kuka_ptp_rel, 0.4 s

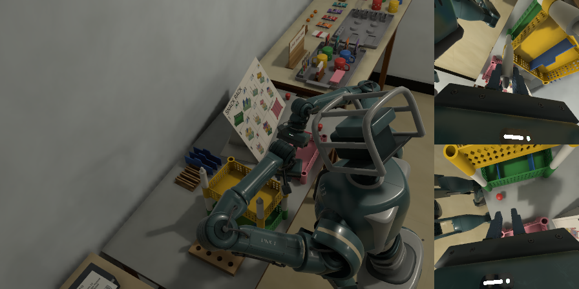R joints 73 72 -64 132 -76 73 -25, 338 -173 166, 5 49 -87, 99 -10 0, 20. L joints 123 32 -83 130 -63 71 30, 268 7 288, 11 -34 -93, 95 32 0, 23. Torso joints 264. Base. Camera -75 789 1291, 43 -57 -70, -85 -52 -10

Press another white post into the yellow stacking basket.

L: PTP_REL {A1 1.62, A2 -5.34, A3 -0.86, A4 -3.85, A5 -1.34, A6 -0.05, A7 5.24}
L: GRIP(0.0)
